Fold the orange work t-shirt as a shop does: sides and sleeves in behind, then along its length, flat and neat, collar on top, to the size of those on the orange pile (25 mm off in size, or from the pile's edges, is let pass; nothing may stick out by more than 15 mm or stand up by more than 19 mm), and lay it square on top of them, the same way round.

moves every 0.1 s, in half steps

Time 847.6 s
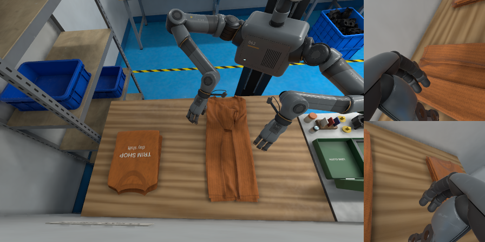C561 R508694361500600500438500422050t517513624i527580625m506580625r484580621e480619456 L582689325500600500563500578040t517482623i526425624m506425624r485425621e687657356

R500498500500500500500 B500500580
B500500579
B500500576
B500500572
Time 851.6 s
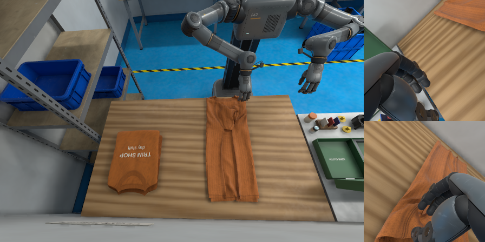C561 R576708407500600500493500400031t517525623i526571625m506572625r485573621e499627465 L651689403500600500517500599040t517482623i526425624m506425624r485425621e728657481

Rt500498500
R499502501t500500499i500499500m500499500r500499500
R493510501499500501500t500501500
R489520500497498500500t500499500i500501500m500500499r500500499
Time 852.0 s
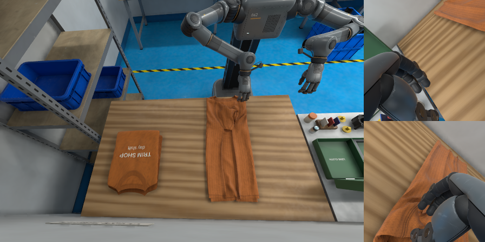C561 R576709407500600500494500400033t517522623i526571625m506572625r485572621e499628465 L651689403500600500517500599040t517482623i526425624m506425624r485425621e728657481

R487528501497496500500i500501500m500501500r500501500e496510504
R486536502496494501500e493512504
R487540501i500501500e491518502
R490542501497496500500e497524500
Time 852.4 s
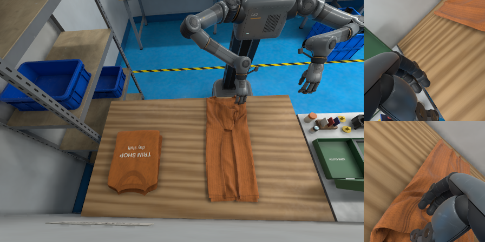C561 R572718407499600497498497400036t517521624i526573625m506573625r485573621e498631466 L651689403500600500517500599040t517482623i526425624m506425624r485425621e728657481

R494542500e503524494
R497542500e506526492
R500538500e503520492
R500532500
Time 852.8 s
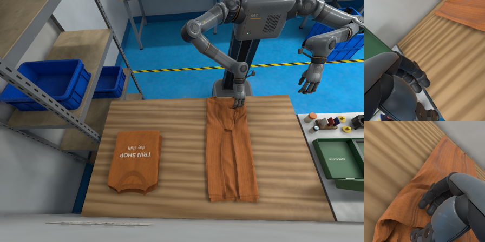C561 R572727407499600497499497400036t517521624i526573625m506573625r485573621e498636464 L651689403500600500517500599040t517482623i526425624m506425624r485425621e728657481

R500524500
R499520501
R500514503
R500508500
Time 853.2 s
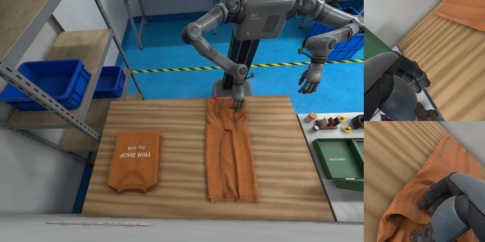C561 R572731407499600497499497400036t517521624i526573625m506573625r485573621e499639463 L651689403500600500517500599040t517482623i526425624m506425624r485425621e728657481

hold
R500502500
hold
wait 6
R501504499499500499500
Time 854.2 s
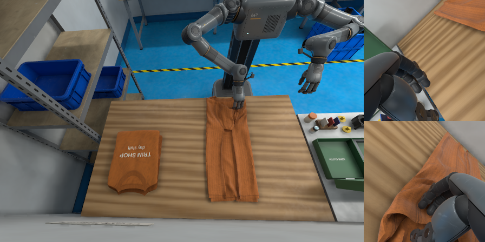C561 R572731407499600497498497400036t517521624i526573625m506573625r485573621e499639463 L651689403500600500517500599040t517482623i526425624m506425624r485425621e728657481

R501506499
R500506500
hold
R500504500
Rm500501500
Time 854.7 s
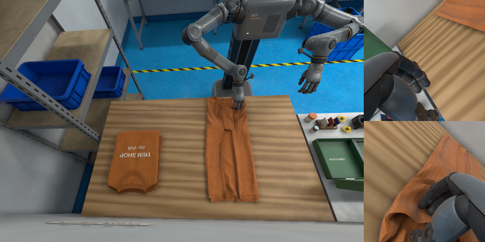C561 R572732407500600496498496400036t517521624i526573625m506572625r485573621e499640463 L651689403500600500517500599040t517482623i526425624m506425624r485425621e728657481

R500502500
hold
Rm500501500
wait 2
R500504500501498499500
Rt500503500i500497500m500498500r500497500
R500502497t500507499m500499500r501494500
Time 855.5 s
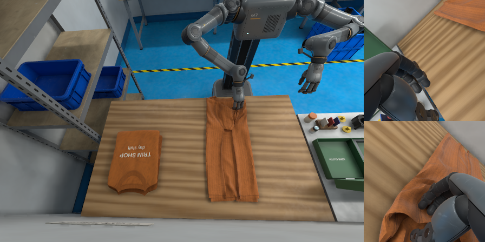C561 R572732407501600496499496400034t517522624i526572625m506572624r485572621e499640463 L651689403500600500517500599040t517482623i526425624m506425624r485425621e728657481

R500504494t501518496i499491498m500495499
R500504494t503531489i499483495m500491497r500496500
R499502496499500501500t504536484i498478493m500488496r500497500
R499502496i499483494m500490497r500496500
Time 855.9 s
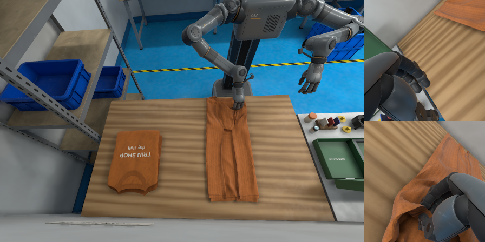C561 R572732405500600496499496400000t518546617i525560622m506564622r486566621e499640463 L651689403500600500517500599040t517482623i526425624m506425624r485425621e728657481

R500500494t503517492i499485495m500492499r500496500
R500500494497500500500t504516492i499484494m500493499r500496500
R500500494t504517492i499482494m500492498r500496500
R502502496497500500500t504518491i498481493m500492497r500495500
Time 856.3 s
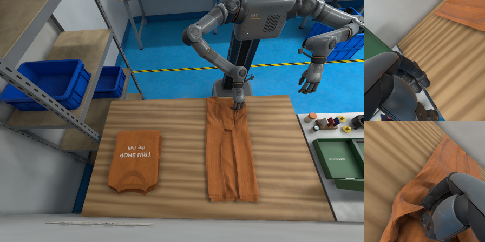C561 R572732404500600494499494400000t517549617i525560623m506560623r486561621e499641463 L651689403500600500517500599040t517482623i526425624m506425624r485425621e728657481

R502502496496500498500i498480492m500491497
R499502496494500500500t504520489i498479491m500490497r500496500
R499502496494500500500
R500502494493500501500t505521488i498478491m500490496r500498500
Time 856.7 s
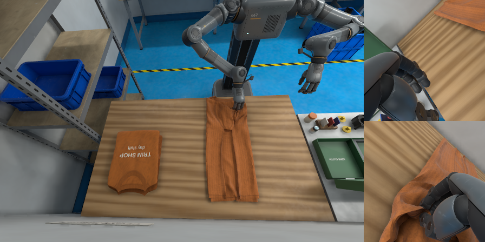C561 R572732403500599490499490401000t517549617i525560624m506559623r487556621e499642463 L651689403500600500517500599040t517482623i526425624m506425624r485425621e728657481

R500500494492500500500t505522488m500490496
Rm500489496r500499500
Rt505523487i498478490r500498500
Ri498477489m500488495
Rt505524486
Rr500499500
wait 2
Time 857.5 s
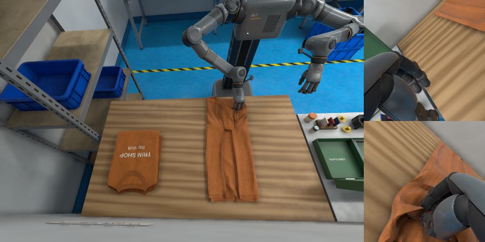C561 R572732402500599487499487401000t517549618i525560624m506559624r487554621e499643463 L651689403500600500517500599040t517482623i526425624m506425624r485425621e728657481

R500502500
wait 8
R499496501497502500500
R498492504494502503500
R498490507493500501500
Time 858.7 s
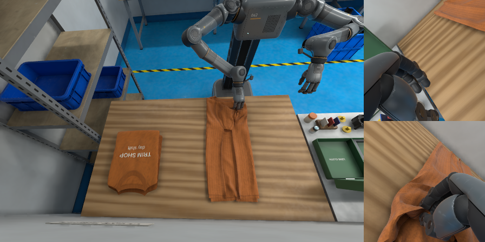C561 R572732403499599485499485401000t517549618i525560624m506559624r487554621e499643464 L651689403500600500517500599040t517482623i526425624m506425624r485425621e728657481

R497490511492500500500
R495494515492500500500
R494496517490500501500
R495498515492500500500
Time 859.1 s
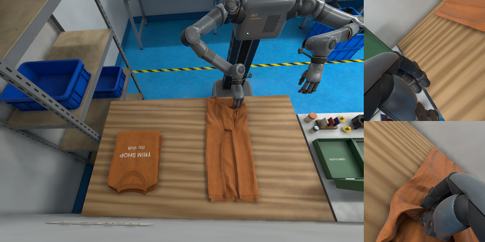C561 R571730406499598478499478402000t517549618i525560624m506559624r487554621e497644466 L651689403500600500517500599040t517482623i526425624m506425624r485425621e728657481

R497500514494500500500e497502506
R497502514497500500500e496496504
R498502513497500500500
R498502507497500500500
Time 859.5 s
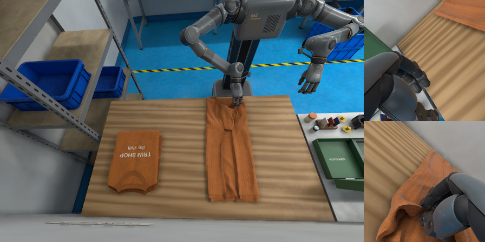C561 R570730408500597475499475403000t517549618i525560624m506559624r487554621e496645467 L651690403500600500517500599040t517482623i526425624m506425624r485425621e728658481

hold
hold
hold
R500500500506500500500t505523486
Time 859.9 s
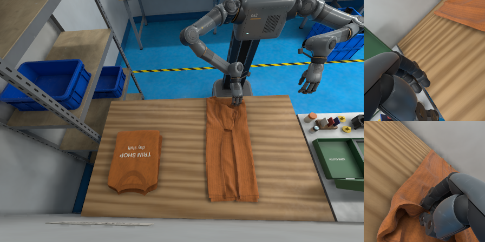C561 R570730409500597474499474403000t517549618i525560624m506559624r487554621e496645468 L651689403500600500517500599040t517482623i526425624m506425624r485425621e728658481

R499500499511502500500t504515492i499482493m500491496r500502500
R499498501517500501500t501497501i499493498m500497499r500505500
R501498504518500499500t500484505i500501500m500502500r499507500
R500498506518500499500t500479505i501505500m500506500r499509500
